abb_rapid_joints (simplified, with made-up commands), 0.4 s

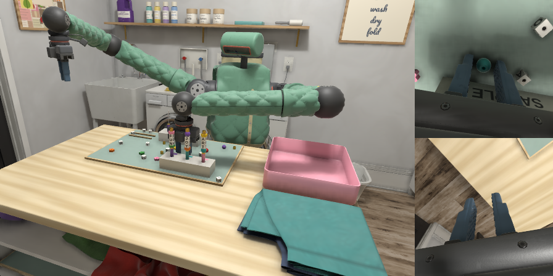R joints 21 116 -8 98 117 -100 -134, 519 -736 1152, 0 0 -100, 67 75 0, 23. L joints 100 5 -93 99 -81 86 -103, 619 -258 884, 0 0 -100, 27 96 0, 30. Torso joints 479. Camera 1542 -135 1322, -93 -3 -36, -5 100 3
T_ROB_R: MoveAbsJ [21.0,116.5,-7.9,98.2,116.7,-99.9,-134.4], v10, fine, tool0;
T_ROB_R: g_MoveTo 22.5;
T_ROB_L: MoveAbsJ [100.2,4.6,-92.9,98.5,-80.6,86.0,-102.6], v10, fine, tool0;
T_ROB_L: g_MoveTo 29.6;
Set_torso [478.7];

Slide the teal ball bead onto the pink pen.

T_ROB_L: MoveAbsJ [100.1,4.5,-92.9,98.4,-80.6,86.0,-102.6], v10, fine, tool0;
T_ROB_L: g_MoveTo 13.6;
